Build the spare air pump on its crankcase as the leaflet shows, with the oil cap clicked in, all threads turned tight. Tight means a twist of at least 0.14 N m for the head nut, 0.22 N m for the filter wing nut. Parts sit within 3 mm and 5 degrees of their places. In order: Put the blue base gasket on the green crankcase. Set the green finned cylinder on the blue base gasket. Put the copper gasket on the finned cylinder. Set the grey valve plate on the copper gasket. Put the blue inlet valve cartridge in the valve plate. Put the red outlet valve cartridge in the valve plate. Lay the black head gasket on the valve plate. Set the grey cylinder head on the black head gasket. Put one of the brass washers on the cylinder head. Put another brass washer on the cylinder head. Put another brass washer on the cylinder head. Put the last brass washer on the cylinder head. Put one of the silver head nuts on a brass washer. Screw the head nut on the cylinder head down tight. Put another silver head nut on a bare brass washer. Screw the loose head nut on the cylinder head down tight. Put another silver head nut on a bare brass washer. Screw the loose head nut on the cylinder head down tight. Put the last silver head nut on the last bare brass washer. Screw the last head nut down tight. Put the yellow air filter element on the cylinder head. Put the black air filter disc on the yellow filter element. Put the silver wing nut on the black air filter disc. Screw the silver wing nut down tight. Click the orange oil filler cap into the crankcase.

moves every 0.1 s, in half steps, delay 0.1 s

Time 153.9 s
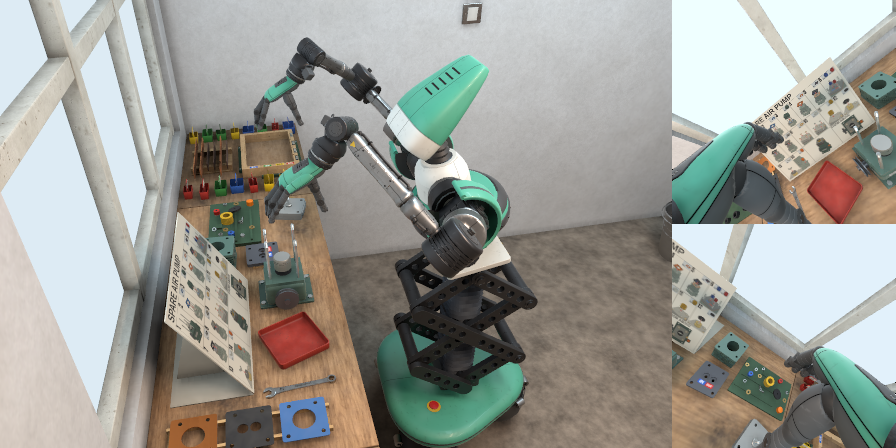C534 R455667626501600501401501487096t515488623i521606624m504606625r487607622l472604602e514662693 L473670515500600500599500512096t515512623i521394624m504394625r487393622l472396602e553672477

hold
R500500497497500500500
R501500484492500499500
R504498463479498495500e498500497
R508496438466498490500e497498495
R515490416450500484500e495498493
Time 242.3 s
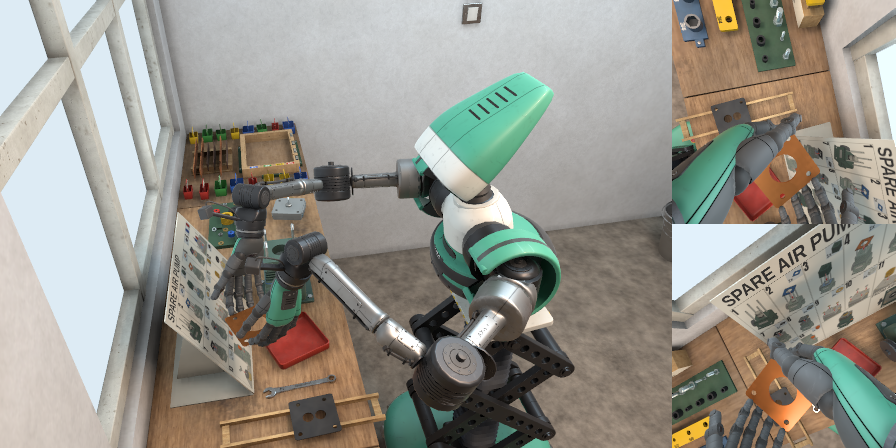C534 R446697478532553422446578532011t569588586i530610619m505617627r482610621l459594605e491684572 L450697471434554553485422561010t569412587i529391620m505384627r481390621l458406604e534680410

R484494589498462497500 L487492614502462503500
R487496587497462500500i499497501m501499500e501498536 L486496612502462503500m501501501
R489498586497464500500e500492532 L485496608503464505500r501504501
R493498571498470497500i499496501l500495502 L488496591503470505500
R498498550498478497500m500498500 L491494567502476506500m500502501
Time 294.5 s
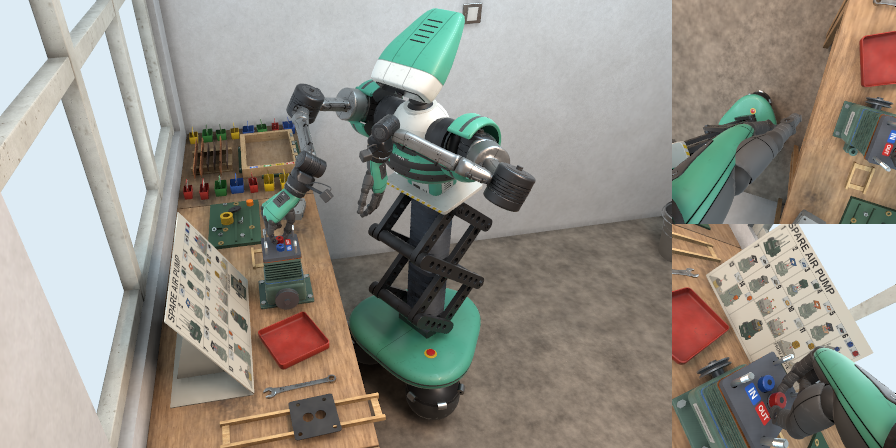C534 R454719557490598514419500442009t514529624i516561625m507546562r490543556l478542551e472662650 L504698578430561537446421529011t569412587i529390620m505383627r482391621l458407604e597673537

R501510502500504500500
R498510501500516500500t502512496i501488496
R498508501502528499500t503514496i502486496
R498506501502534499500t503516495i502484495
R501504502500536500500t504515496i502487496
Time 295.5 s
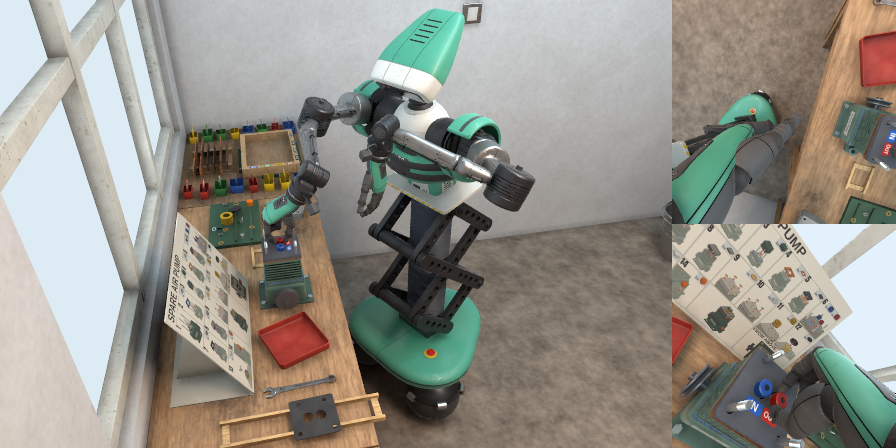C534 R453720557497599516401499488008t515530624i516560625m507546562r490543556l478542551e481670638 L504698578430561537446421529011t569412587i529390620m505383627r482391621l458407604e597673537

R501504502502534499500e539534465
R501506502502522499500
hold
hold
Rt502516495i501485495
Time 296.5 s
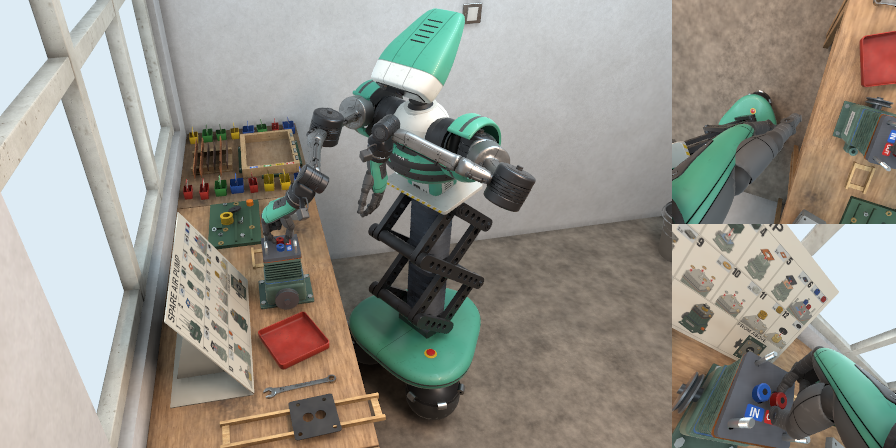C534 R453720558500599517400499505010t515528624i517561625m507546562r490543556l478542551e487674634 L505698578430561537446421529011t569412587i529390620m505383627r482391621l458407604e597673537

Rt500495500i500507500m500499502r500499501l500499501
Rt500495500i499509500m500498506r500499502
Rt500494500i499509500m500498507r500499505l500499504
Rt500495500i498508500m499499507r500499504
R500502500m499500506r500499507l501499506
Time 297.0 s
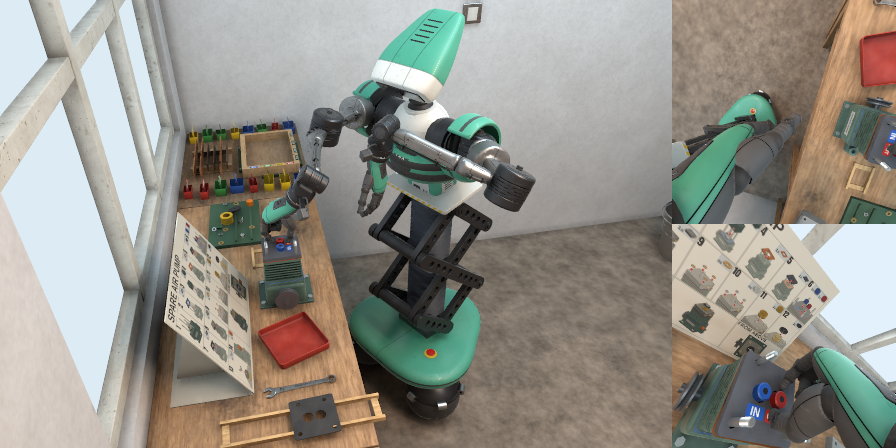C534 R454720558500599517400500505016t515525624i516568625m507543569r490542559l478540553e487674634 L505698578430561537446421529011t569412587i529390620m505383627r482391621l458407604e597673537

R500488500t500502500i499501500r500499506l501499506
R498472501t501512498i501491499m500501501r500499503l501499503e502500499
R498458501t502520495i503482496m500500497r500500498l501501498e506492498
R500456503t502520495i503480495l501500497
R501470502t499494502i499505502m500500503r500500502l500500502
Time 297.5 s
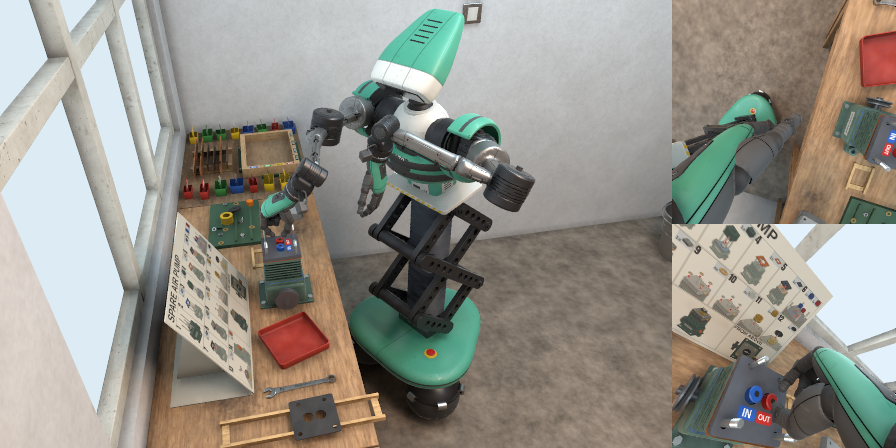C534 R453714558501599517400500505000t516537621i517559622m506543571r490540563l479540557e488674633 L504698578430561537446421529011t569412587i529390620m505383627r482391621l458407604e597673537

Rt498485504m500500502r500500502l500500502
R500500500m500500502r500500502l500500502
Rt500493501m500500501r500500501l500500501
Ri499502500
Rt512504501i500509501m500501505r500500502
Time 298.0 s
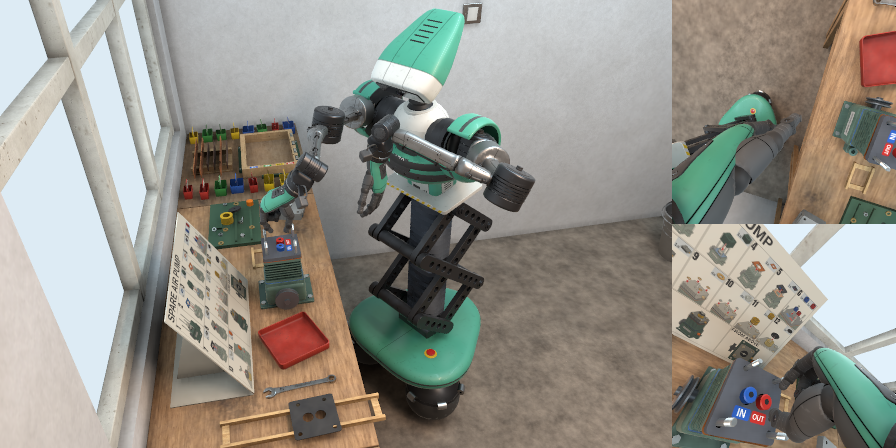C534 R453711558501599517400500505015t515526624i516567626m506543573r490540565l479539559e489672633 L504698578430561537446421529011t569412587i529390620m505383627r482391621l458407604e597673537

Rt534519496i504540496m498511533r500499517l500499505
R500498500t548538482i509563482m497554552r496525548l496508530
Rt540554465i514562472m499605524r490576548l484543544
Rt520545467i512538475m501597495r487604511l471577522
Rt506528477i510515486m501570478r491583480l473571496
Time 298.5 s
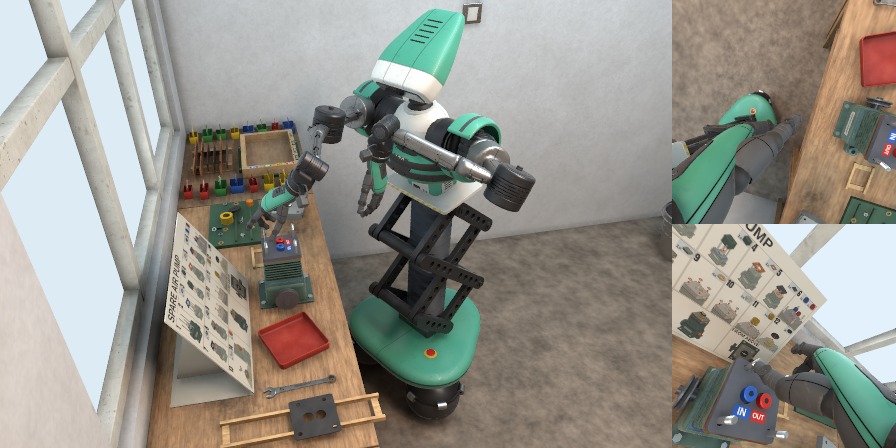C534 R456710557500599517400500504025t570576596i528639602m504594628r481608620l462578606e490671633 L505698578430561536446421529011t569412587i529390620m505383627r482391621l458407604e597673537

Rt501509492i506507491m503564469l488544478
Rt498503498m502519482r499511488l498515486
Rt498502499m501507492l501507493
B501503499
B502510495
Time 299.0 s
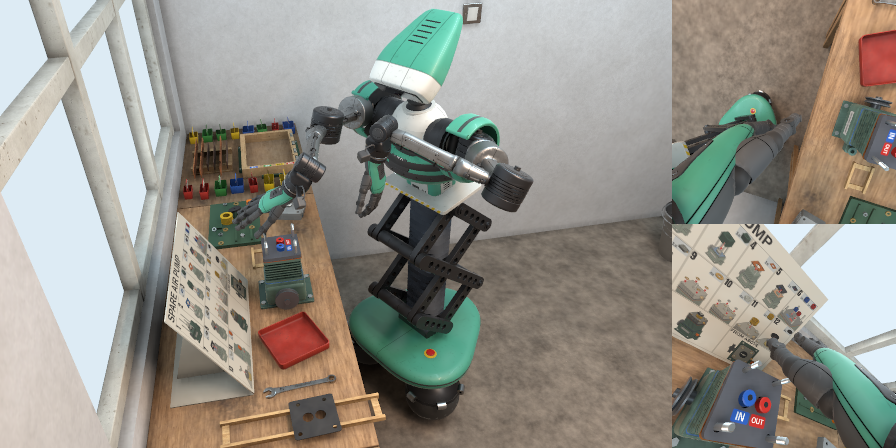C534 R453711558501599517400500505048t569588587i534644596m506658597r477648594l450624582e489672633 L504698578430561537446421529011t569412587i529390620m505383627r482391621l458407604e597673537

B505518491
Rm500499501 B508525486
B510532483
B512538479
B515544475
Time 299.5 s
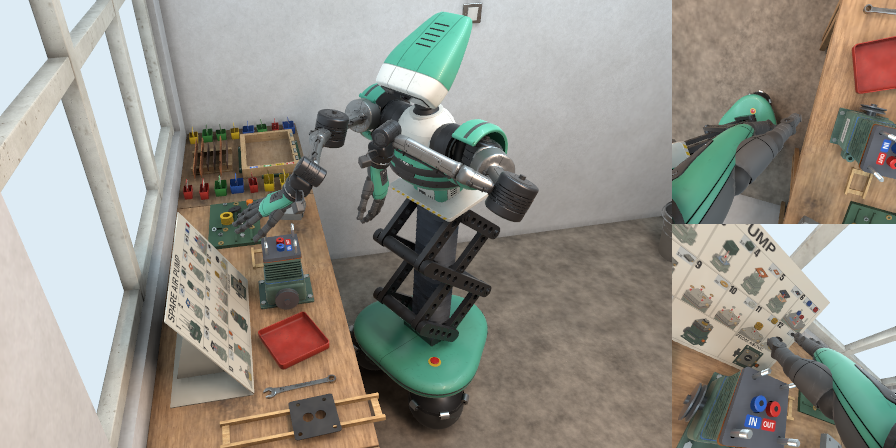C534 R453711551502599517400500509047t569588586i534644596m506657598r477648593l451624582e491672626 L505698569432561540447421532011t569412587i529390620m505383627r482391621l458407604e596673526

B517550472
B518555470
B519559467
B521562465
B522565463
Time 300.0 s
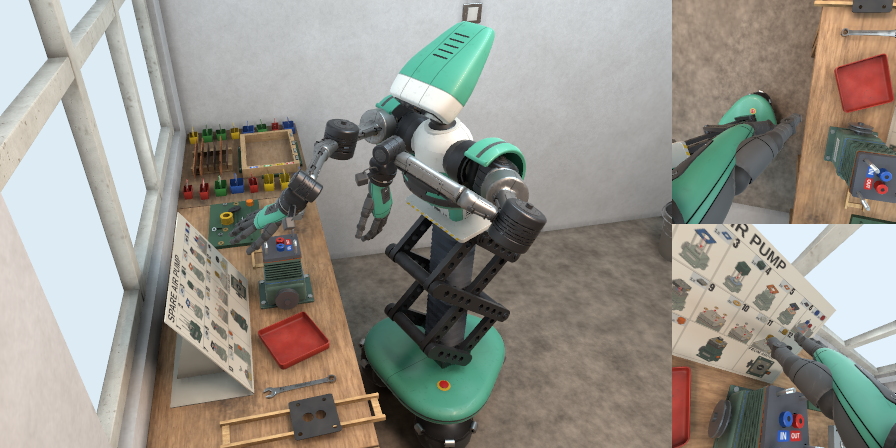C534 R451711535503599516402500522047t569588586i534644596m506657598r477648593l451624582e499672603 L505698546437561548452421538011t569412587i529390620m505383627r482391621l458407604e589673489

B523567463
B524569462
B524569462
B523568462
B523566463
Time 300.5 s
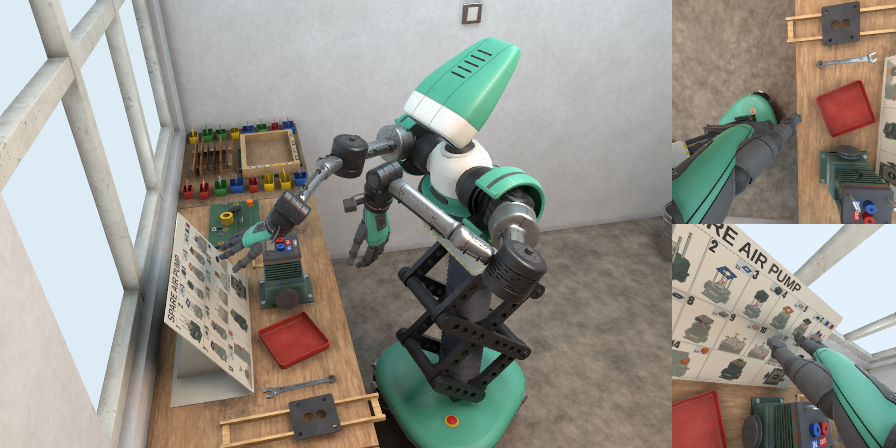C534 R447711517506599516406500534047t569588586i534644596m506657598r477648593l451624582e502672582 L502698522444561556457421544011t569412587i529390620m505383627r482391621l458407604e579673459

B522565464
B521562465
B519558467
B518553470
B516548473
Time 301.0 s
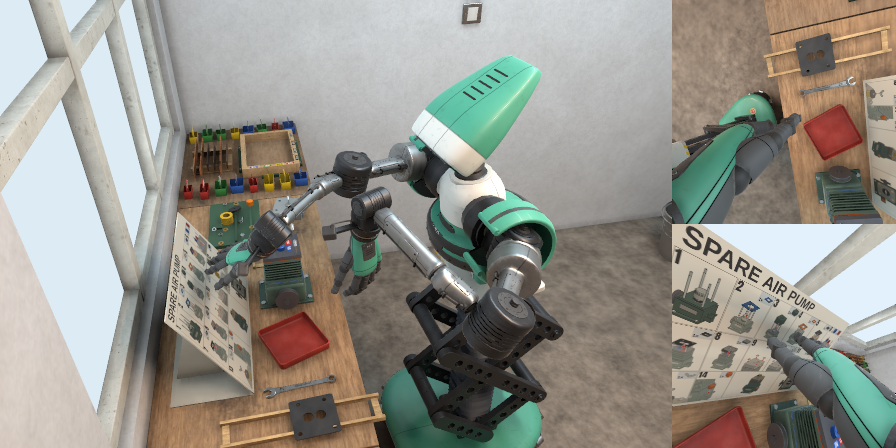C534 R440711501508599515411500546047t569588586i534644596m506657598r477648593l451624582e504672557 L495698498452561563463421549011t569412587i529390620m505383627r482391621l458407604e564673425

B514543477
B512537480
B510530483
B507522487
B504515492
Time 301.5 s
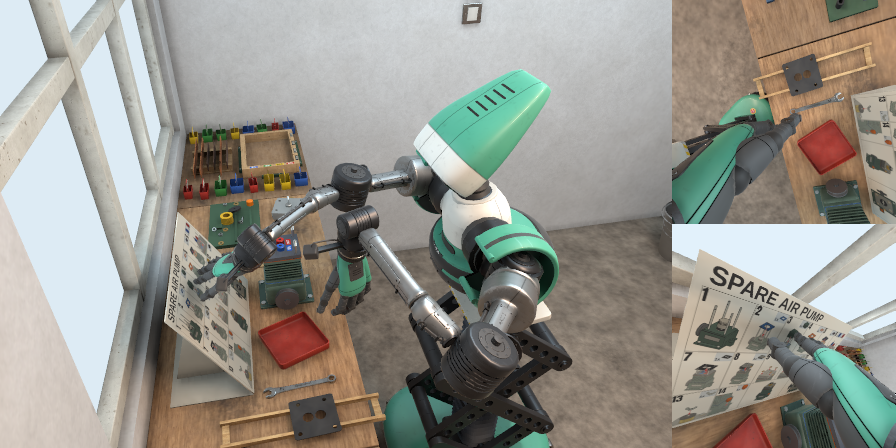C534 R435711491509599515415500553047t569588586i534644596m506657598r477648593l451624582e503672540 L489699483457561567467421551011t569412587i529390620m505383627r482391621l458407604e550673403

B502508496
R503498505500500500500
hold
hold
hold
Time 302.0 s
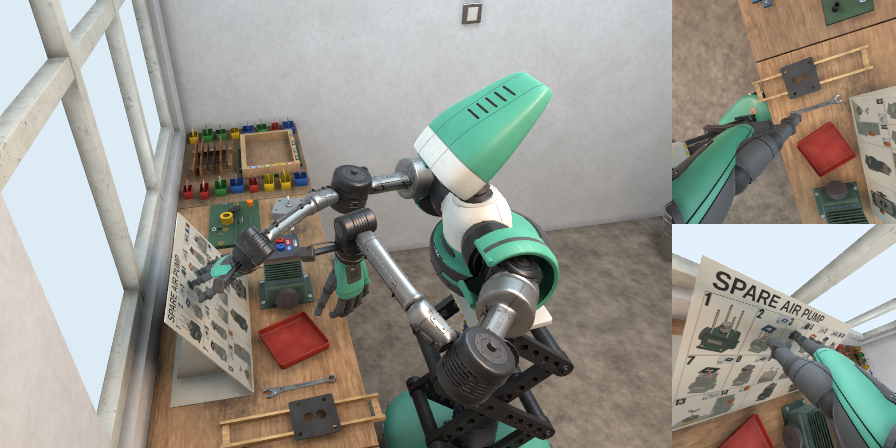C534 R435711491509599515416500554047t569588586i534644596m506657598r477648593l451624582e503672538 L489698483457561567468421552011t569412587i529390620m505383627r482391621l458407604e549673401

hold
R506506488490506500500i500499501m500496505r501496505l501498503 L489508491500502503500
R511514478481512497500i499494506m500490511r501491511l502493508 L476516483499506506500
R512520472472516495500i499492509m500486514r502487513l502491510 L463526472499508506500
R514522468469518495500i499493506m500486513r501488511l502492508 L453534464499510508500
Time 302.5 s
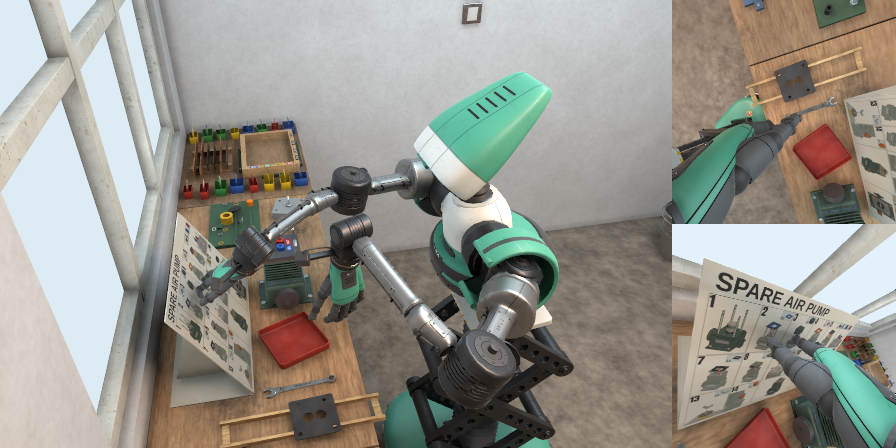C534 R437714486511599501420508559039t569588586i533637604m506648608r478640603l452618589e502673539 L484701479458560568472420553011t569412587i529390620m505383627r482391621l458407604e550676400

R516524467469520495500i499494504m500480514r501488509l503489509 L448538461497510509500
R516524464469520495500i499490506m500475514r502480512l504486509 L447538459497512509500
R516524467468520496500i497481511m500488507r503478512l504483510 L447538459498512511500
R516524467468518496500i499489507m500488505r502488506l502491505 L445540460498510511500
R516524467468518496500i498488506r501492503l502492504e485512527 L445538460498510511500
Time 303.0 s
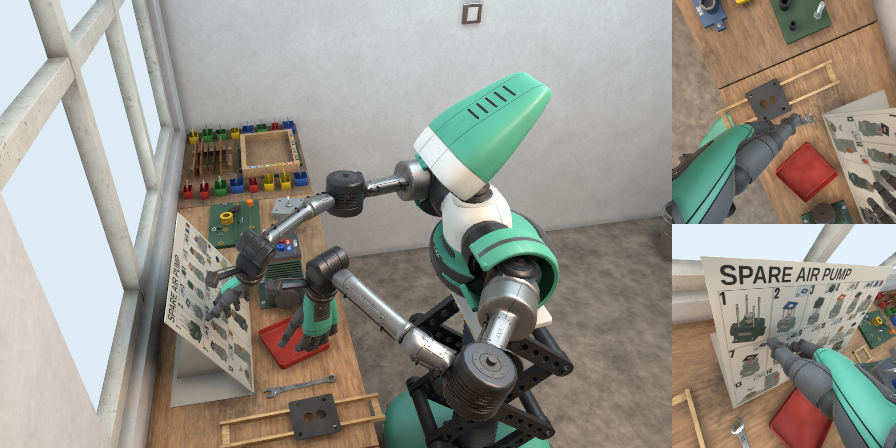C534 R441721475513595470432530567018t569588586i530618616m506623624r481613620l457598603e499678543 L470712469460557572485419557011t569412587i529390620m505383627r482391621l458407604e551681399

R518524466469518495500i500499501m500499501r500499500l500500499e488508525 L445538460498512511500
R518524466469520495500t499501500i500497501m500496501r500497501l500499500e489514527 L445538460498512511500
R518526466468518493500t497502499i500495502m500494502r501495502l501498501 L445538460497510509500
R518526466468518493500i499493503m500491503r501494502l501495502 L445538460497510509500
R518526466468518496500t501499500i499496502m500501500r501500500l501497501 L448538461498510511500
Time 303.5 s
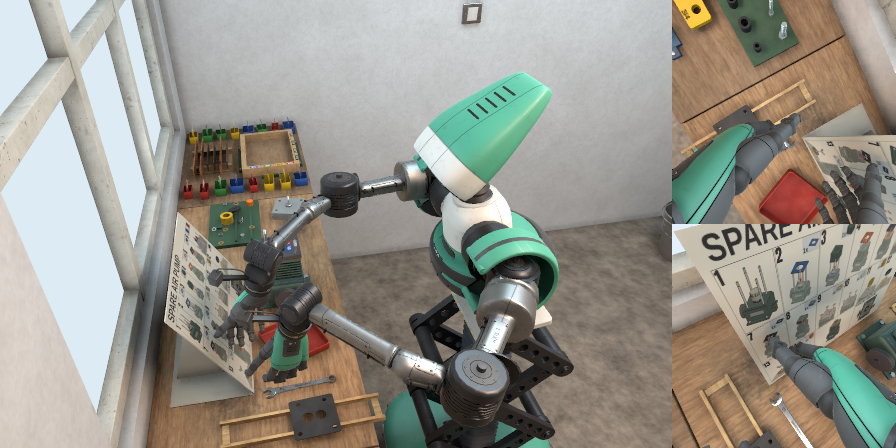C534 R445727465510581442446553565007t566590586i530611619m506613628r482607622l459594604e496683550 L455722458463555575499419559011t569412587i529390620m505383627r482391621l458407604e548686400

R518526466468520496500r500503499 L448538461498510511500e486510507
R518526466469520495500 L448536461498510511500e482508510
R519526465469518495500 L450534464498510511500
R519526465469518495500 L456532468499510508500
R518522470472516495500 L466524475499506506500
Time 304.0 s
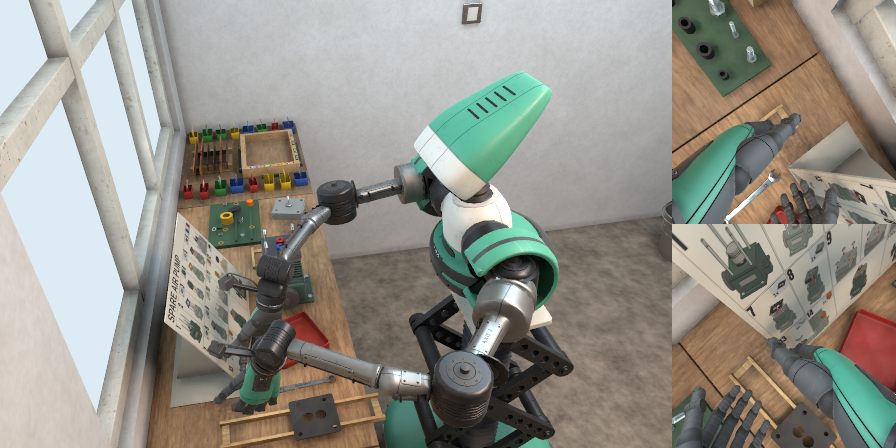C534 R450734454501561421460573555010t568588586i529610620m506616627r482610621l459593605e494693555 L441732448466553578513421559011t569412587i529390620m505383627r482391621l458407604e544689403

R514516478479512498500 L477514484499504506500
R508508487487506499500 L489506491
hold
hold
hold
hold
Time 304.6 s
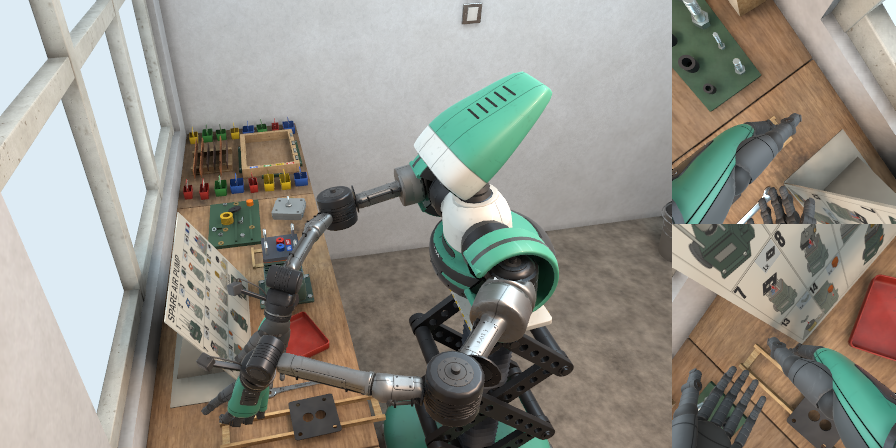C534 R452736451497552415464579550010t568588586i529610620m506616627r482610621l459593605e494697557 L438734446466552578516421559011t569412587i529390620m505383627r482391621l458407604e542690404

hold
L501498502
R498500501 L500498503
hold
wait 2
L502524503
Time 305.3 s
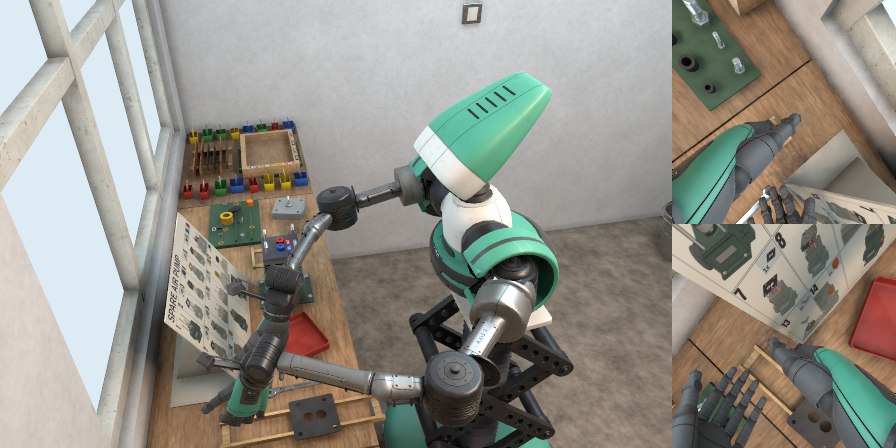C534 R451736451497552415464579550010t568588586i529610620m506616627r482610621l459593605e494697557 L438734446466552578516421560011t569412587i529390620m505383627r482391621l458407604e542690404

L502548506
L502556506
L500546503
L496534501
L492522499
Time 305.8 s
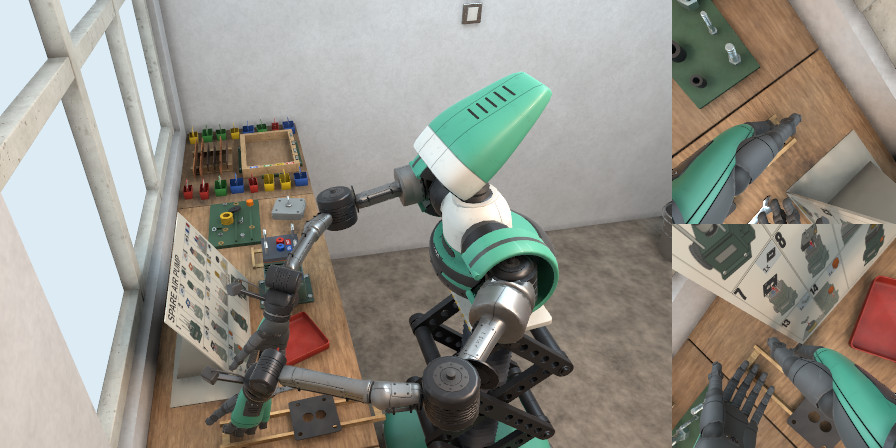C534 R451736451497552415464579550010t568588586i529610620m506616627r482610621l459593605e494697557 L438746447466552578516421559011t569412587i529390620m505383627r482391621l458407604e542694405

L483510497
L476504497
L468502496m500498499
L461500496
L452500494m501496498
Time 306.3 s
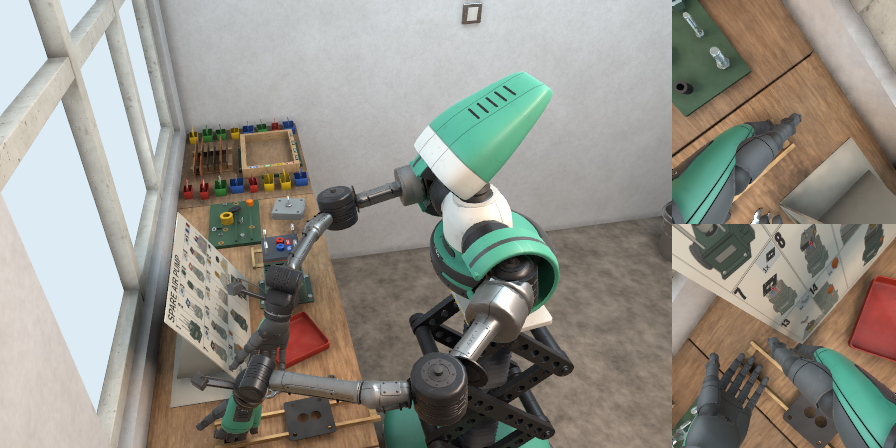C534 R451736451497552415464579550010t568588586i529610620m506616627r482610621l459593605e494697557 L431748446467552578516421559009t569412587i529390620m505386628r482391621l458407604e535695410

L447500493
L444500493m501495498
L444498493
L445500492
L451498493m500496499
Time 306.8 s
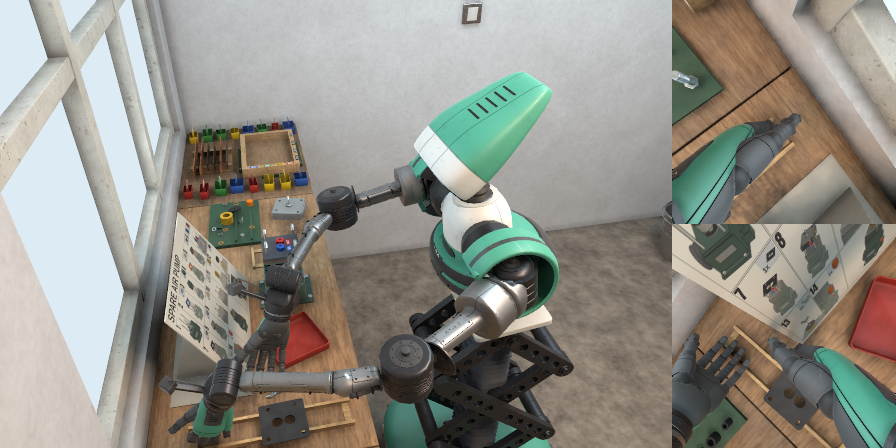C534 R451736451497552415464579550010t568588586i529610620m506616627r482610621l459593605e494697557 L416747444467552579516421559010t569412587i529390620m506384627r482391621l458407604e522696424

L472490495
L493478497
L508458497m500501500
L521444495m500502501
L548458491500498500500m500503501
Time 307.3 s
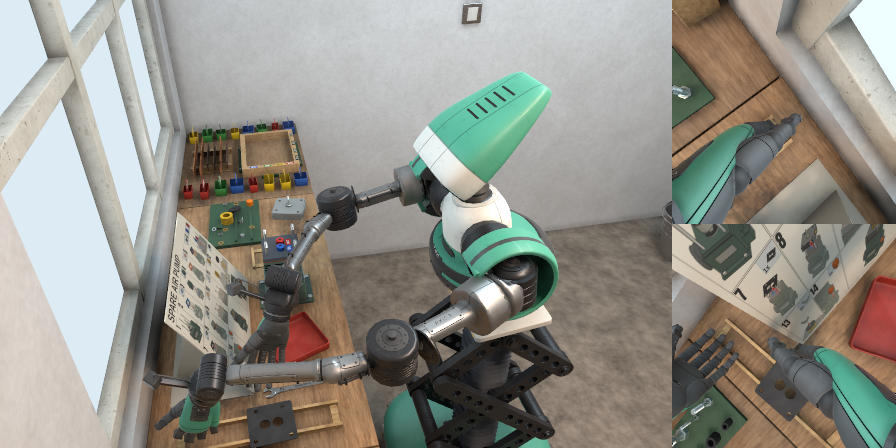C534 R451736451497552415464579550010t568588586i529610620m506616627r482610621l459593605e494697557 L413741444466552578516421559011t569412587i529390620m506381626r482391621l458407604e519694428

L576480486500496500500
L596496480500496500500
L609496478502496499500e603492414
L612496478502496499500e605488427
R501498502 L612496478502496499500
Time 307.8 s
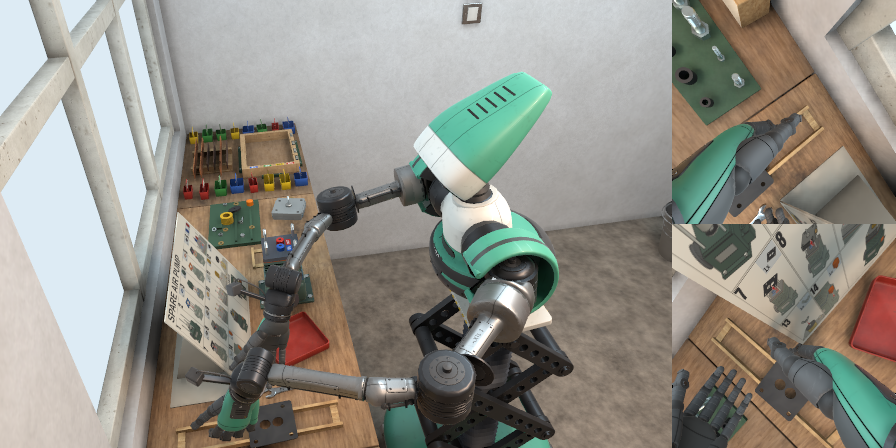C534 R451736451497552415464579550010t568588586i529610620m506616627r482610621l459593605e494697557 L436737439463553577513421560010t569412587i529390620m506383627r482391621l458407604e539691406

L597496481
L576498486502498499500
L546498492
hold
hold
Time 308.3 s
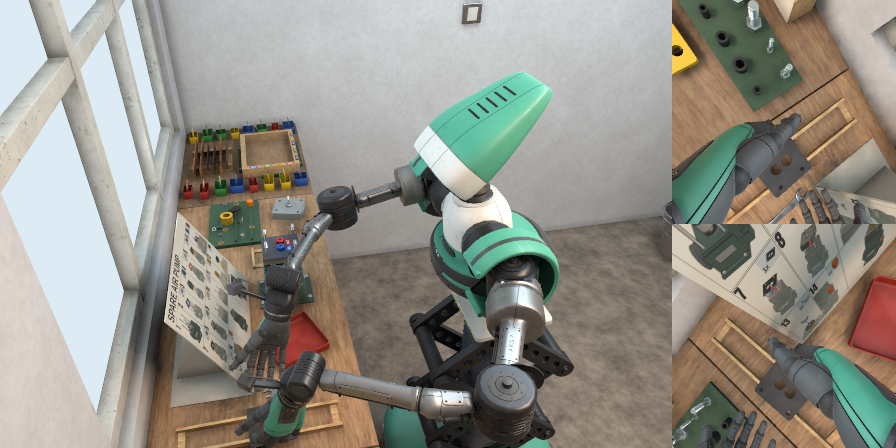C534 R451736451497552415464579550010t568588586i529610620m506616627r482610621l459593605e494697557 L455736435461552576512421560010t569412587i529390620m506383627r482391621l458407604e561689395

hold
L500500500
hold
L502500499
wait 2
R502502499 L500504500
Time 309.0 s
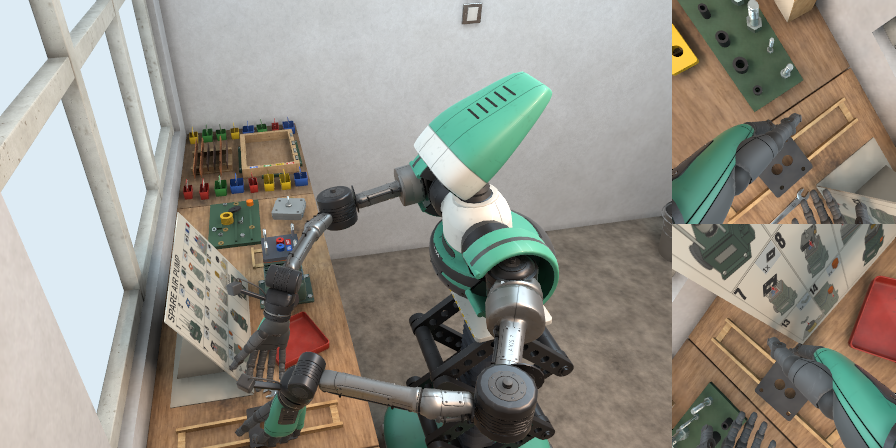C534 R451736451497552415464579550010t568588586i529610620m506616627r482610621l459593605e494697557 L455736435461552576512421560010t569412587i529390620m506383627r482391621l458407604e561689395

R506520498 L503522498
R510538498 L508540497
R509548496 L508550497
R507548495 L506548501
R504536492 L500534510
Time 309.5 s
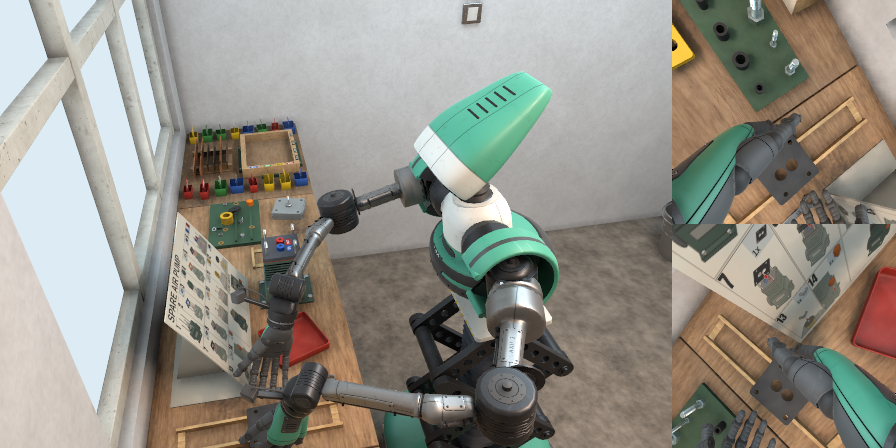C534 R453743450497552415464579550010t568588586i529610620m506616627r482610621l459593605e495700557 L456743435461552576512421560010t569412587i529390620m506383627r482391621l458407604e562691395

R505520487 L497516519
R506508481 L496506525
R506504481 L496502525m499498499
R504490485m499502499r499500500e499484488 L496490515m498497499r500499500
R501476492i500499500m498502499e495470496 L499474508
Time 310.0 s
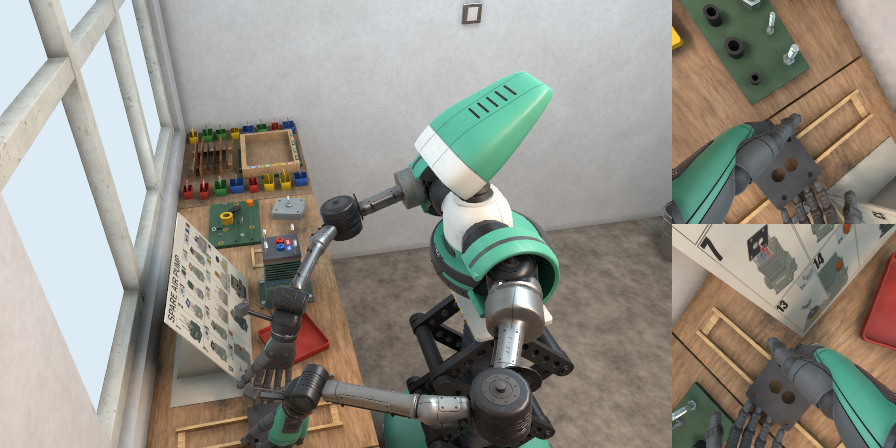C534 R454748447497553415463578550010t568588586i529610620m507615627r482610621l459593604e497702553 L456748439461553575512422561010t569412587i529390620m507385627r482391621l458407604e560692396

R501464494e494472499 L499464506i500501500r500501500
R503462498r500498501 L499464506
R503476498m500499501 L500478507m500501501
Rr500497501l500498501 L499488506i500502500r500503501
Ri500498500 Ll501502501
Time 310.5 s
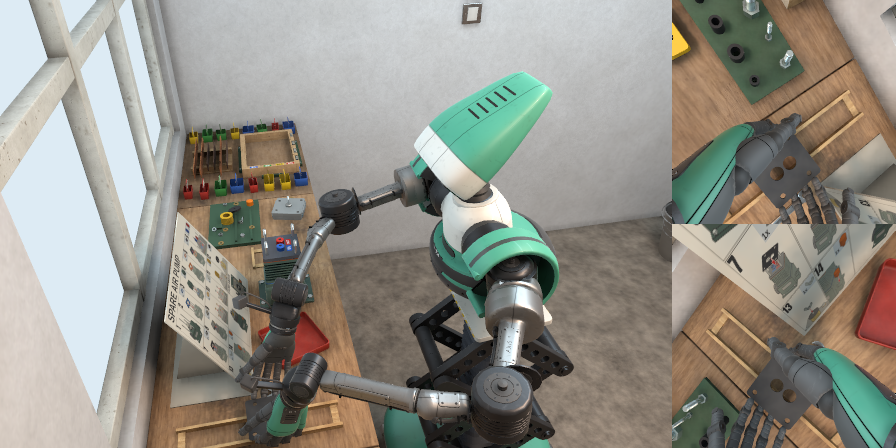C534 R454741447497553415463578550011t568588586i529611619m505618626r481611621l459595604e496697553 L456741439461553575511422561012t569412587i529389619m505382626r482389620l458406604e560691396

Rm501499500 Li500503500m501502500
Rm501499500r501497501l500497501 Lm501502500r500503501
R501488502i500498501 L499490513501498502500i500503501
R497470517497496500500r501496501 L497470527501494502500r500503501l501503501
R494446533497490500500 L495446545503490500500
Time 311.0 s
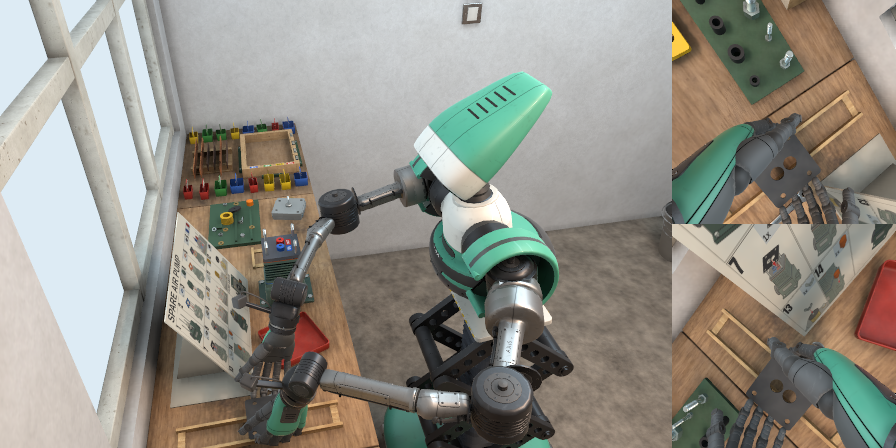C534 R454740447497553415463578551010t568588586i529610619m506617627r482610621l458594604e495696555 L455740440460553575511422561011t569412587i530390619m505383626r482390621l459406604e560690396

R491426550497484500500 L495426562503486500500r500503501e476478507
R490414558497482500500l500497501 L493414573503482500500r500503501e468472510
R489410561497480500500r500497501 L492408576501482502500i499503502
R489408561497480500500e493464553 L492408576501482502500m500501501r500503501l500503501
R489408561499482498500e497462548 L491408575504482502500
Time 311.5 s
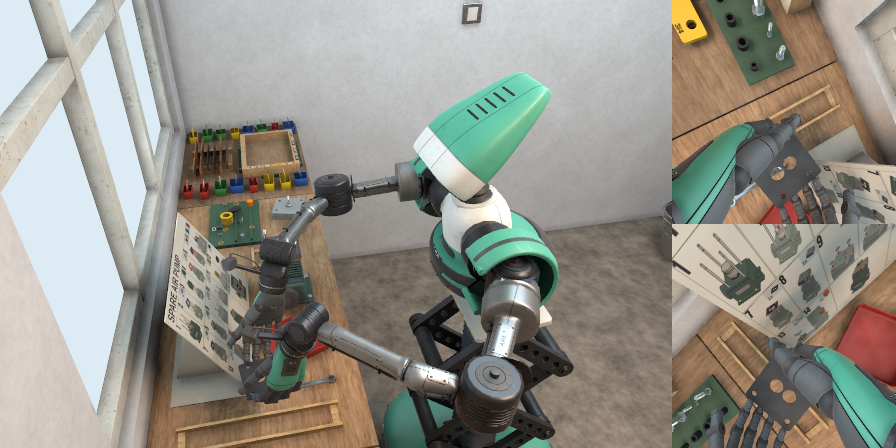C534 R451720463510553416456578545010t568588586i529610619m506617627r482610621l459594605e492688569 L454720455451554568502422563010t569412587i530390620m506383626r482390621l459406604e551684399

R490410563497480500500i499498501l501497501e499466547 L492410576504480502500
R491418567497478500500 L491416582503480500500
R487426575496476498500 L488424591504478502500r500503501
R485446586498474497500 L487444604502474503500
R483466595499472498500 L488464613502472503500i500502500
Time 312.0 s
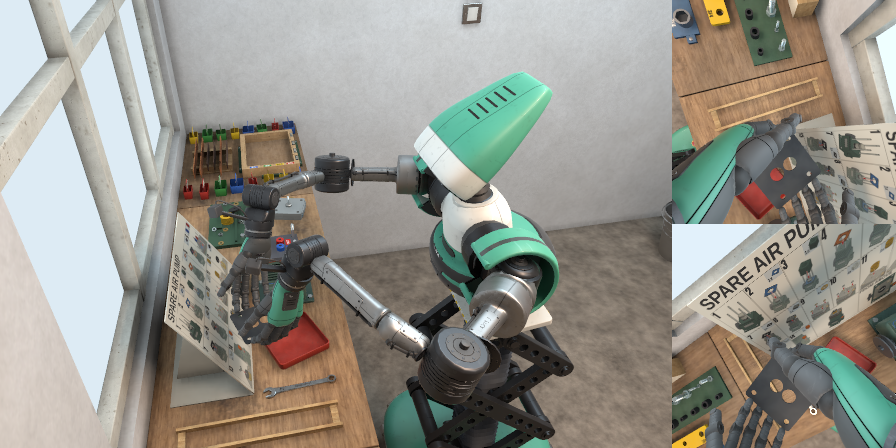C534 R447699482525553419449578536011t568588586i529610619m506617626r481610621l459594605e492682581 L451699475439554558490422562010t569412587i529391620m505384627r481390621l458406604e536674410

R484484599497470500500l500496500 L486482617502470503500l501503501
R484494599496468498500 L486492620502468503500m501501500
R484498599498468497500e509504545 L484496621502468503500
R486498600498468497500m499499501r501497502e509500538 L483496619503468505500r501503502e443472610
R488498598498470497500i499497502l500496502e507498531 L483496616503470505500l501504501
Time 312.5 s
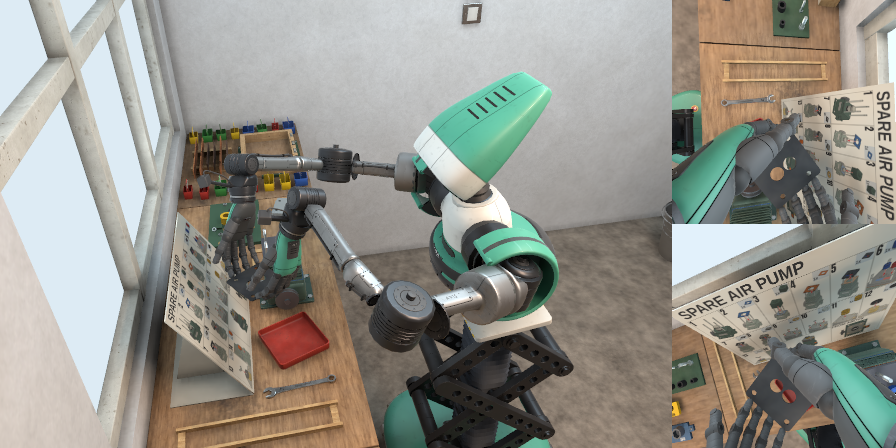C534 R442697510546554429441578521011t568588586i529610619m506617626r482610621l459594603e494683594 L448697504426554539473422557010t569412587i529390619m506383627r481390621l458406604e518667435

R490498587498472497500i499496502 L485494608502472506500
R494500568499478496500r500495501 L487498587501476504500r501505501
R498498543499484496500m500498500 L488496557503484505500
R504498517i499495501m500497500 L491496526503492505500
Li499502501l501505502
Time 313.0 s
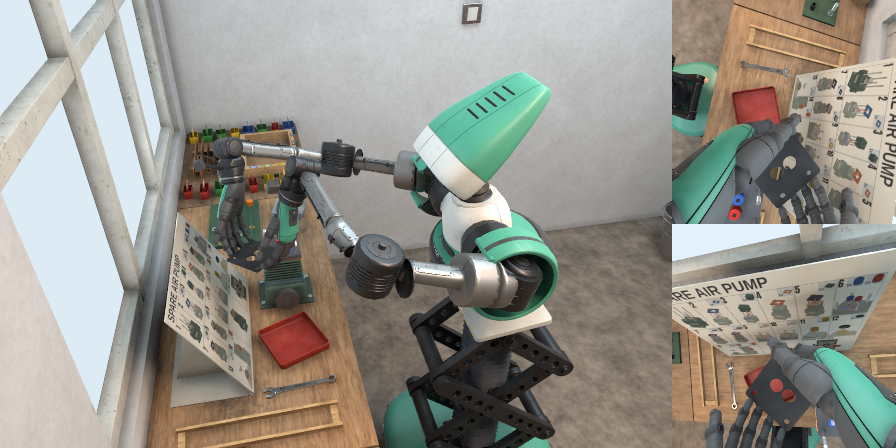C534 R439697530558554439438578509011t568588586i529611620m505617627r482610621l459594604e495682597 L446697525420554524463423551010t569412587i529390619m506383627r482390621l459406604e512664456

Rm501498501r501495501 Lm500502500
Ri499495502l500495501
R509500496498498497500 B500499500
Ri498495502 Lr501505501l502506502 B499497502
R508498494r500496502 B497492506
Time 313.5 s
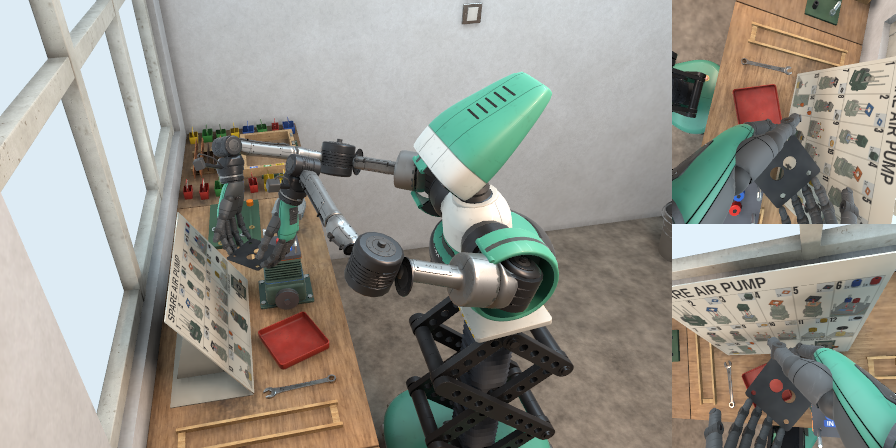C534 R439697530559554440437577509010t568588586i530610620m506617627r482609621l459593604e495682598 L446696526420554524463422551011t569412587i529390619m505383626r482390621l458406604e512664457

Ri498494501l500496502 Li500503501 B495487511
R510498498 Lm500501501r501505502 B494482515
B492478518
Ri498494502 L493498505i499503501l501506502 B491473521
B490469525
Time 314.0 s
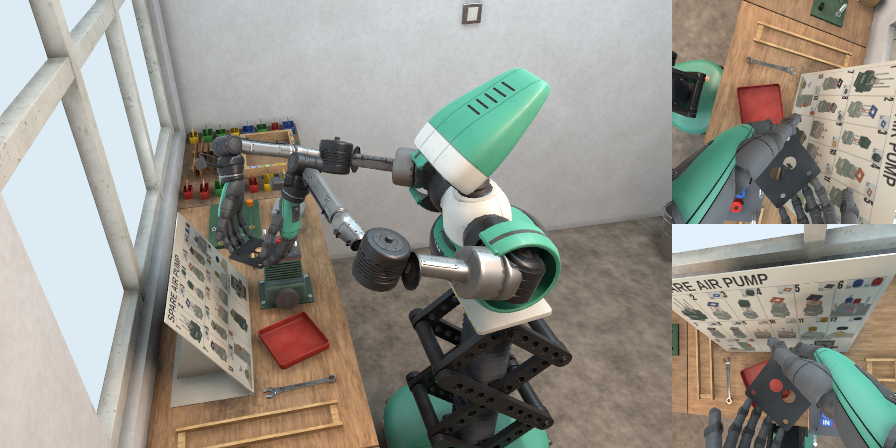C534 R440696532562554443437577505010t568588586i530610619m506617627r481609621l458593605e493682603 L448697528419554520460423549010t569412587i530390620m506383627r482390621l459406604e518664463

Ll501507502 B488465528
B487461531
Ri498494503 B486458533
Rr501496501l501496501 B485455536
Ri498493503m500498500l501496500 Ll502507501 B484452538
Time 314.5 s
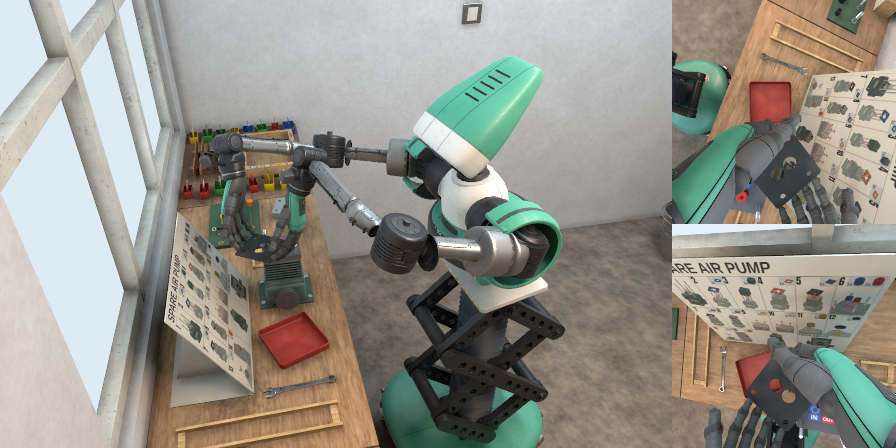C534 R443696537568554450437577498010t568588586i529610620m506617627r481610621l458593605e487682613 L451697533417554511455423545010t569412587i529390620m505383627r482391621l458407604e529664478

B484450540
Ri498493502 B484449541
Rm500499500 Ll502506502 B484447542
B483446543
Lr501503501 B483446543
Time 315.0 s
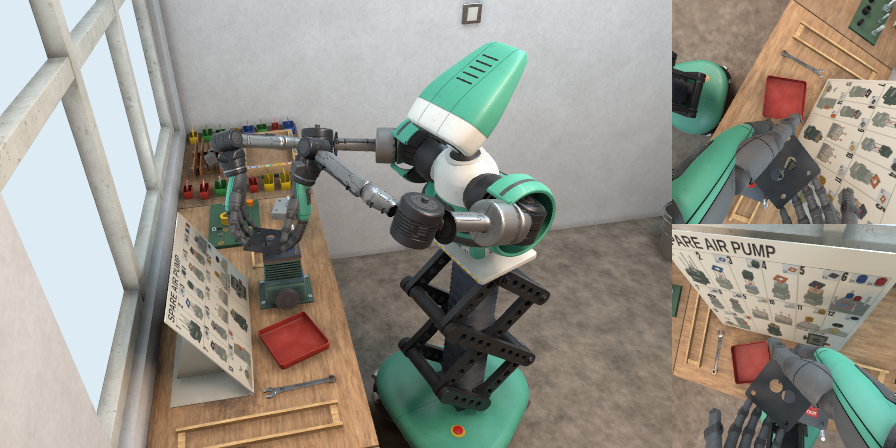C534 R446696543574554461438577489010t568588586i529610620m505616626r482609621l459593604e477682626 L454696541416554498449423537010t569412587i529390620m505384627r482391621l459407604e540664498

Rl500497502 B483446543
Ll502505502 B483446543
B483448542
B483449541
Rm501500501 B484451539
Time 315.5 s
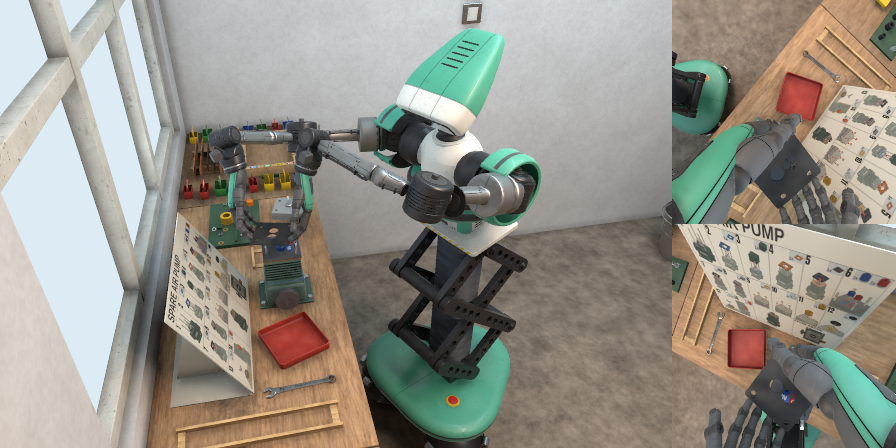C534 R448696551580554473440577479010t568588586i530610620m505616626r482609621l459593605e466682637 L456697550418554485444423529010t569412587i529390620m505384627r482391621l459407604e547664521

Ri497493501 Ll502506502 B485453537
B486457535
B487460533
Ri497492502 Lr500503501 B488463530
Rm500499500 B489466526
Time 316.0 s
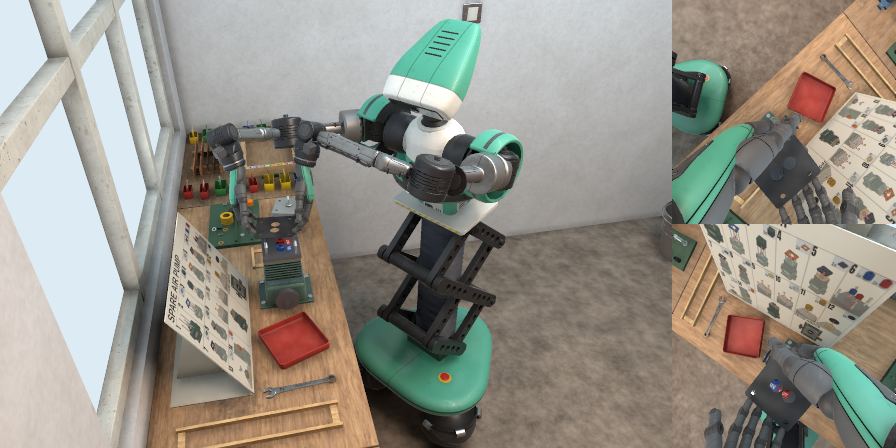C534 R448696557583554484444577471011t568588586i529610619m506617627r482609621l458593605e455682645 L457697557420554474440423521010t569412587i529391620m505384627r482391621l459406604e551664540

Rr500497501l501497500 Li499503502m501501500 B490471523
Ri497492503 B491476520
Rm499499500 B493480516
Rr501497501 Li499503501 B494484512
Lr501503501 B496489508
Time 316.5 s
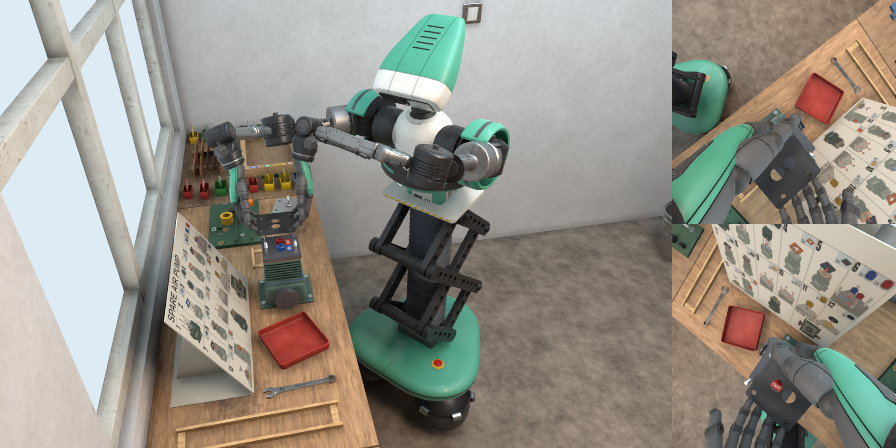C534 R448696560583554490446577467011t568588586i529610619m506617627r481609621l458593604e449682648 L457697562422554468439423517010t569412587i529390620m506383627r481390621l459406604e552664549

Lm500501501 B498495505
Ri498491503 Li499504500
Rl501497502
Rm500499501 Ll502506503
hold
